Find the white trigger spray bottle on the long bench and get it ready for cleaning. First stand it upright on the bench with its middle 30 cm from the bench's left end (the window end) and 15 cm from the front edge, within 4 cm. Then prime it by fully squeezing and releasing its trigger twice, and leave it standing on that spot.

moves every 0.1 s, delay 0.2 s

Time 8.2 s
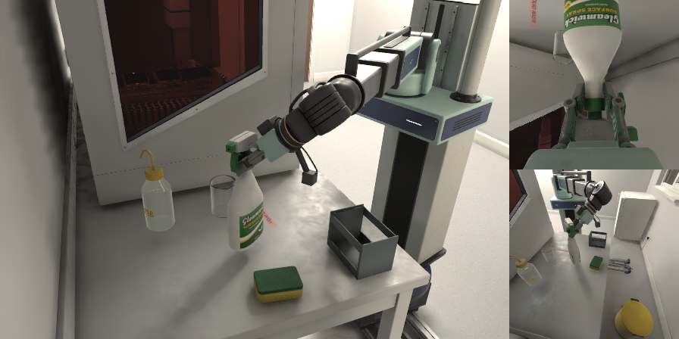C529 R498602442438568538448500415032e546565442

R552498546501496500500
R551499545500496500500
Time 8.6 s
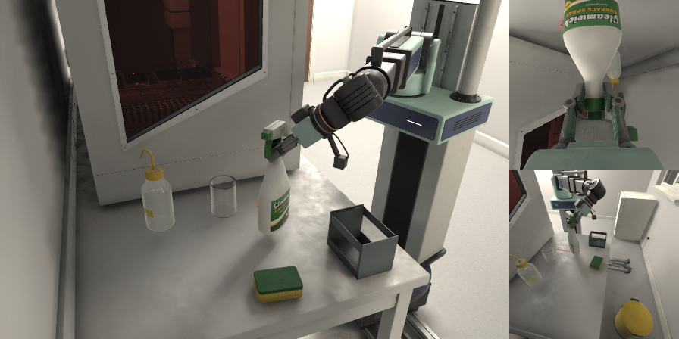C529 R515602457436568535452500412032e563565459

R544509539500496500500
R536514533500496500500
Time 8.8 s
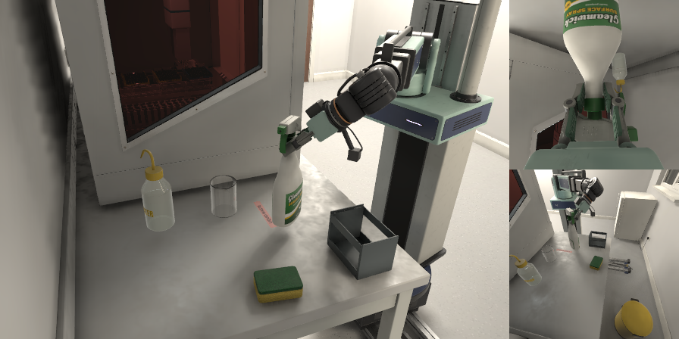C529 R523603464435568533454500411032e571565468

R529517525500497500500
R519517516
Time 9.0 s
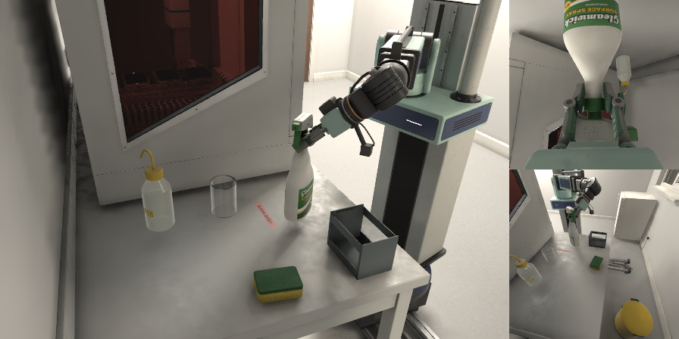C529 R531604471434568532457500410032e578567476

R512515509
R505511504
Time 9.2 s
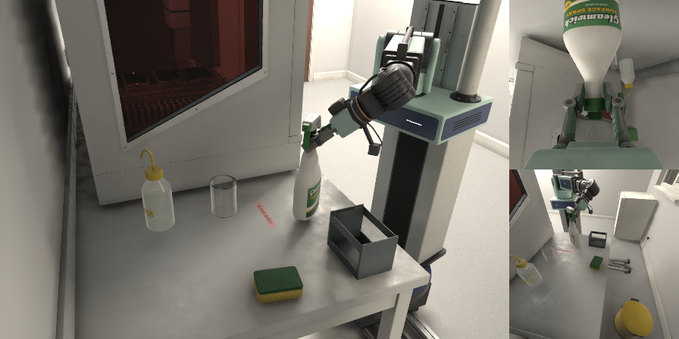C529 R536607476433568530459500409032e583569482

R502507502
hold
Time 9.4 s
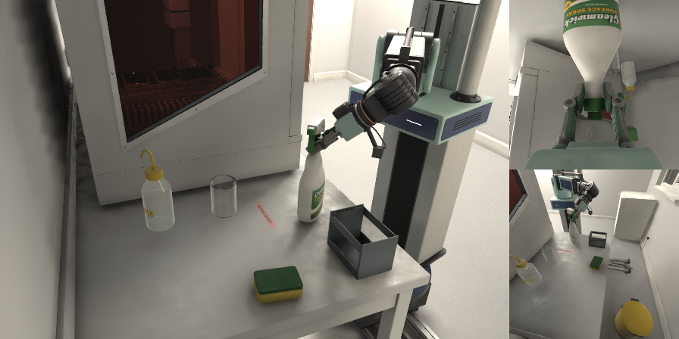C529 R538610478433568530459500409032e585571485

hold
R501499500
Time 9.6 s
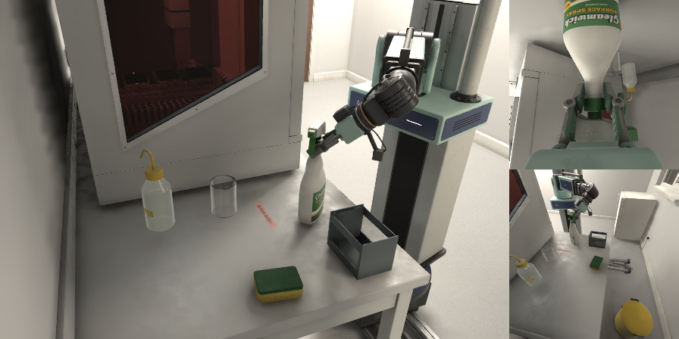C529 R539612478433568530459500409032e586573485

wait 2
R500500500500499500510
R500500500500499500508
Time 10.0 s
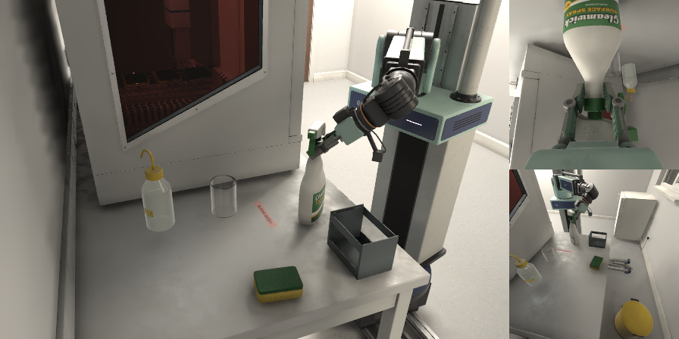C529 R539612478433568530459500409032e586573485

hold
R500501500500500500500
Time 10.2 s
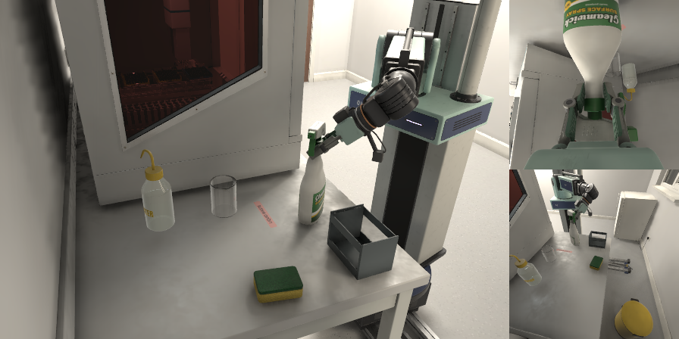C529 R539612478433568530459500409032e586573485

R504501498
R510500495
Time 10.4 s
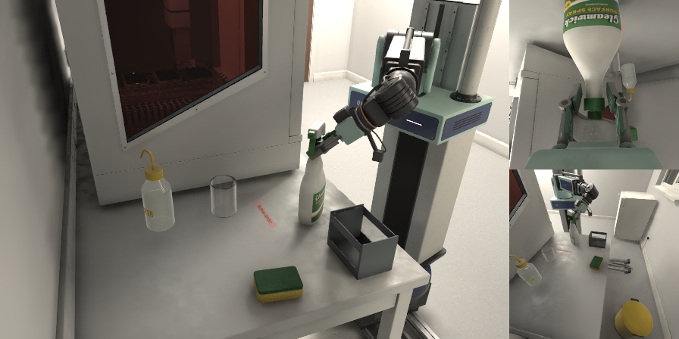C529 R539612478433568529460500408040e586573485

R516500491501500500500
R519500487502500501500
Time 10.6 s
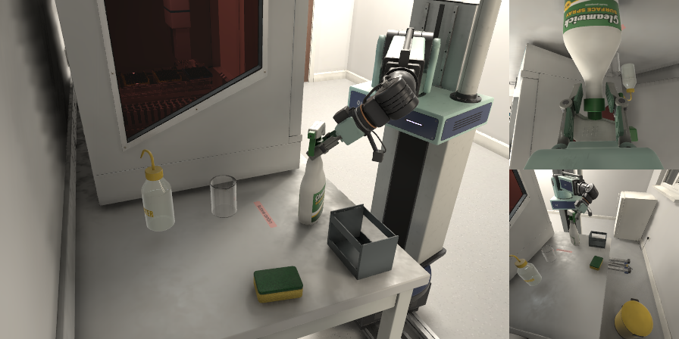C529 R539612478433568529460500408040e586573485

R517501486504500502535
R511502485506500502500
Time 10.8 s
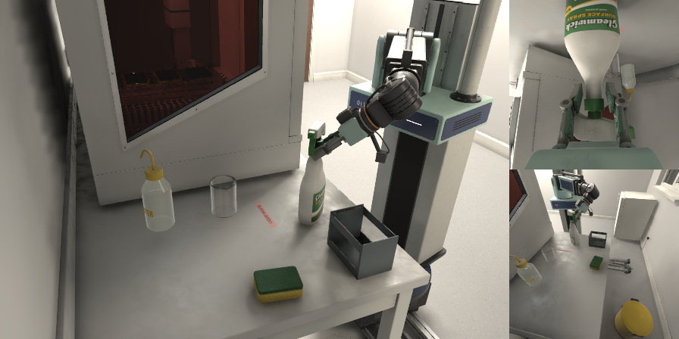C529 R541612477433568529460500408040e588573484

R505502488506500502500
hold
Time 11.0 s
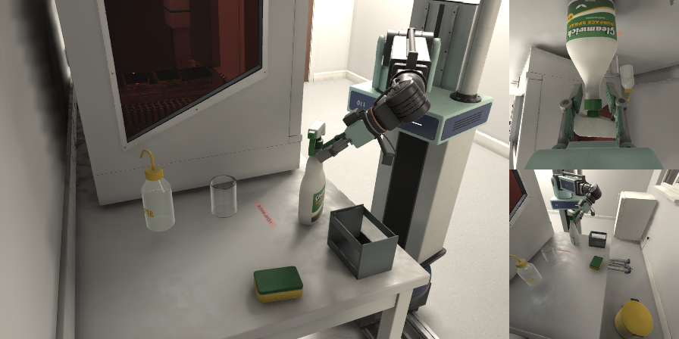C529 R544613475432567530460501408040e590574481

hold
hold
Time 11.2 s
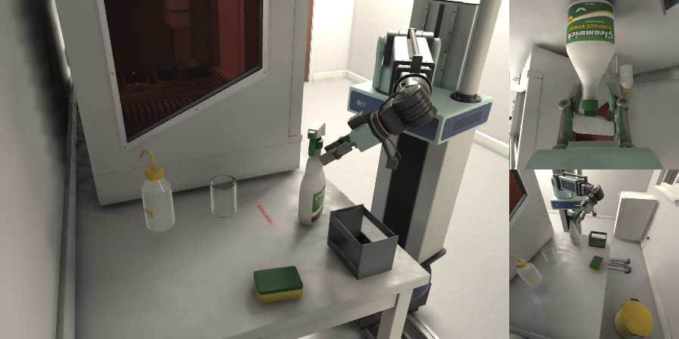C529 R546613472431565533460504408051e591575478

hold
hold
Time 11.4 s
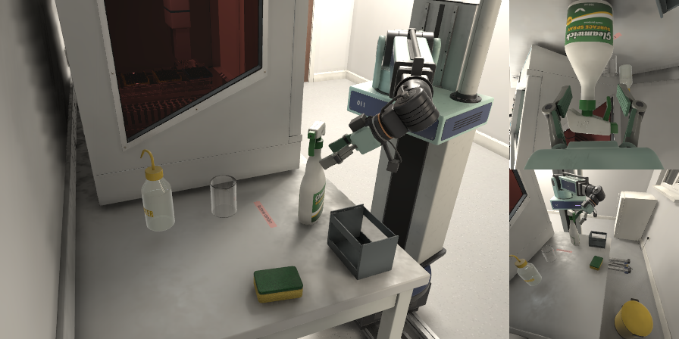C529 R546613472431564534460505409075e592576476

hold
R497500501
R494500503
R489500505
R485500507
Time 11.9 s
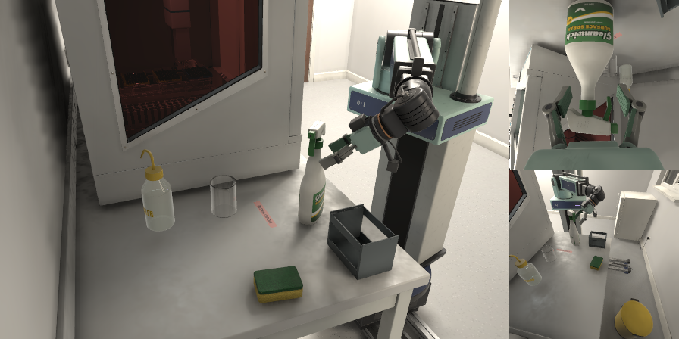C529 R546613472431564534460505409075e592576477

R483500508
R483500508
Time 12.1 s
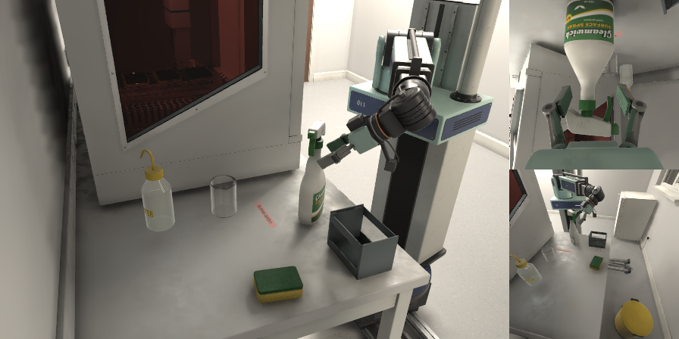C529 R544613473431564534460505409075e590576477

R486500507
R490500505
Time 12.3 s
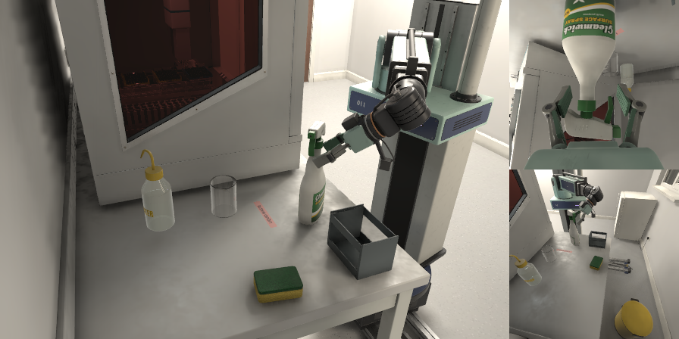C529 R541613474431564534460505409075e588576478

R493500503
hold
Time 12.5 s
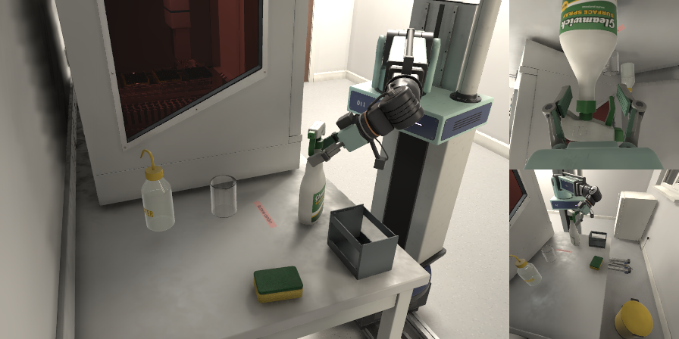C529 R539613475431564534460505409075e586576479

hold
R500500500500499500460
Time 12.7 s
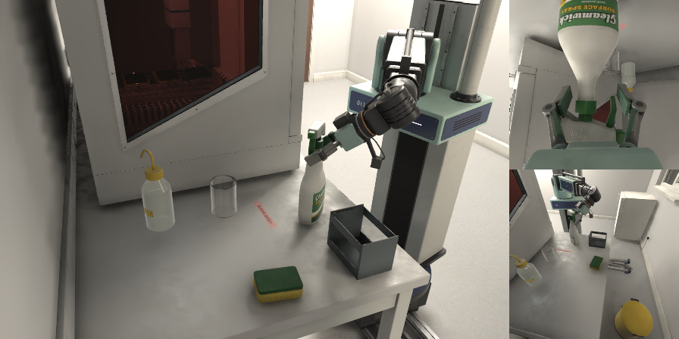C529 R537613476431564534460505409075e585576480

R501500500500500500460
R501500500500500500460
